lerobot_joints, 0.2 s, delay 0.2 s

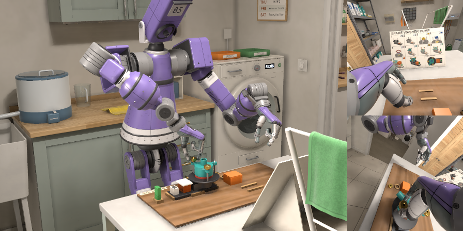R joints 119 37 -139 113 104 -14 -14, 390 -66 125, 0 0 -100, 31 95 0, 10, tips 15 29 124, 15 64 125, 7 45 63, -11 43 56. L joints 27 30 -7 115 35 -81 45, 483 193 163, 11 -46 -88, -97 -25 1, 23, tips 15 -20 125, 15 -73 126, 7 -43 74, -10 -40 66. Torso joints 536. Base. Camera 1665 -889 665, -84 49 -24, 51 86 -3
{"right_j1.pos": 119.3, "right_j2.pos": 37.0, "right_j3.pos": -139.3, "right_j4.pos": 113.0, "right_j5.pos": 104.1, "right_j6.pos": -13.9, "right_j7.pos": -14.3, "right_grip.pos": 11, "right_thumb_x.pos": 14.5, "right_thumb_y.pos": 28.8, "right_thumb_z.pos": 124.0, "right_index_x.pos": 15.1, "right_index_y.pos": 63.5, "right_index_z.pos": 125.2, "right_middle_x.pos": 6.9, "right_middle_y.pos": 44.7, "right_middle_z.pos": 62.6, "right_ring_x.pos": -10.7, "right_ring_y.pos": 42.5, "right_ring_z.pos": 55.7, "left_j1.pos": 26.6, "left_j2.pos": 29.8, "left_j3.pos": -6.7, "left_j4.pos": 115.3, "left_j5.pos": 35.4, "left_j6.pos": -80.9, "left_j7.pos": 45.4, "left_grip.pos": 24, "left_thumb_x.pos": 14.6, "left_thumb_y.pos": -20.1, "left_thumb_z.pos": 124.7, "left_index_x.pos": 15.0, "left_index_y.pos": -72.9, "left_index_z.pos": 125.5, "left_middle_x.pos": 6.5, "left_middle_y.pos": -43.0, "left_middle_z.pos": 74.1, "left_ring_x.pos": -9.8, "left_ring_y.pos": -40.2, "left_ring_z.pos": 65.9, "t1.pos": 535.5, "forward.pos": 0.0, "left.pos": 0.0, "turn_left.pos": 0.0}

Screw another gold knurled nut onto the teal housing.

{"right_j1.pos": 118.4, "right_j2.pos": 39.0, "right_j3.pos": -137.6, "right_j4.pos": 118.4, "right_j5.pos": 60.3, "right_j6.pos": -18.3, "right_j7.pos": 38.3, "right_grip.pos": 0, "right_thumb_x.pos": 16.9, "right_thumb_y.pos": 40.0, "right_thumb_z.pos": 121.1, "right_index_x.pos": 16.3, "right_index_y.pos": 52.6, "right_index_z.pos": 122.1, "right_middle_x.pos": 6.9, "right_middle_y.pos": 44.8, "right_middle_z.pos": 62.6, "right_ring_x.pos": -10.8, "right_ring_y.pos": 42.5, "right_ring_z.pos": 55.6, "left_j1.pos": 26.6, "left_j2.pos": 29.8, "left_j3.pos": -6.8, "left_j4.pos": 115.6, "left_j5.pos": 35.3, "left_j6.pos": -81.0, "left_j7.pos": 45.5, "left_grip.pos": 24, "left_thumb_x.pos": 14.7, "left_thumb_y.pos": -19.9, "left_thumb_z.pos": 124.6, "left_index_x.pos": 15.0, "left_index_y.pos": -72.7, "left_index_z.pos": 125.5, "left_middle_x.pos": 6.5, "left_middle_y.pos": -43.1, "left_middle_z.pos": 74.3, "left_ring_x.pos": -9.8, "left_ring_y.pos": -40.5, "left_ring_z.pos": 65.4, "t1.pos": 535.3, "forward.pos": 0.0, "left.pos": 0.0, "turn_left.pos": 0.0}
